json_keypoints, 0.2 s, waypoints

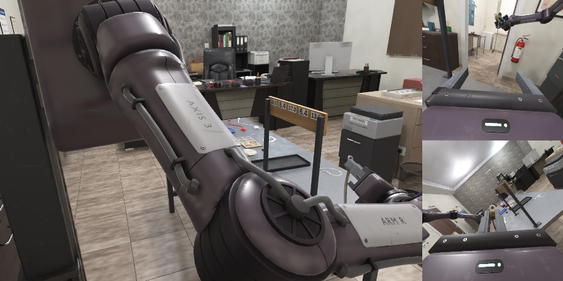R 513 -260 366, 34 93 12, 78 -21 -59, 11. L 454 208 206, 12 -99 -7, -99 -13 10, 110. Base. Camera 3 -642 634, 39 86 -33, 90 -43 -3
{"right": {"points": [471.4, -371.8, 351.1, 500.5, -256.7, 374.5, 524.6, -263.2, 356.5]}, "left": {"points": [439.9, 327.1, 214.6, 390.2, 200.0, 212.3, 518.5, 216.6, 199.6]}, "base": [0.0, 0.0, 0.000]}

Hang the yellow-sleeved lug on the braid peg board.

{"right": {"points": [471.7, -370.0, 351.3, 505.0, -256.1, 371.7, 520.8, -260.4, 360.0]}, "left": {"points": [440.1, 328.0, 214.0, 390.3, 200.9, 211.9, 518.7, 217.4, 199.3]}, "base": [-0.8, -13.4, 0.000]}
